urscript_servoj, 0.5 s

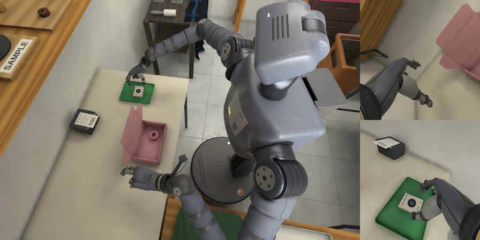R joints 18 67 -37 82 75 -30 23, 541 -456 69, 8 33 -94, 97 -23 0, 68, tips 15 6 125, 24 88 125, 6 88 125, -10 40 66, -21 39 60. L joints 26 47 -42 135 11 -64 33, 504 140 255, 50 0 -87, -76 47 -44, 96, tips 15 12 123, 24 -105 124, 6 -106 125, -9 -40 67, -21 -39 60. Torso joints 765. Base. Camera 323 280 1031, -1 -43 -90, -99 12 -4
servoj([0.3194, 1.1648, -0.6509, 1.4269, 1.3166, -0.5153, 0.3949]) # right
rq_move(75) # right
set_thumb([0.015, 0.006, 0.125]) # right
set_index([0.024, 0.088, 0.125]) # right
set_middle([0.006, 0.088, 0.125]) # right
set_ring([-0.010, 0.040, 0.066]) # right
set_little([-0.021, 0.039, 0.060]) # right
servoj([0.4622, 0.8250, -0.7295, 2.3521, 0.1965, -1.1097, 0.5781]) # left
rq_move(0) # left
set_thumb([0.015, 0.012, 0.123]) # left
set_index([0.024, -0.105, 0.124]) # left
set_middle([0.006, -0.106, 0.125]) # left
set_ring([-0.009, -0.040, 0.067]) # left
set_little([-0.021, -0.039, 0.060]) # left
set_torso([0.765])
set_base([0.000, 0.000, 0.0000])

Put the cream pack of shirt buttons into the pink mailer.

servoj([0.3182, 1.0621, -0.6764, 1.3427, 1.2563, -0.4692, 0.3785]) # right
rq_move(74) # right
set_index([0.024, 0.089, 0.125]) # right
set_middle([0.006, 0.089, 0.125]) # right
set_ring([-0.010, 0.040, 0.065]) # right
set_index([0.023, -0.106, 0.124]) # left
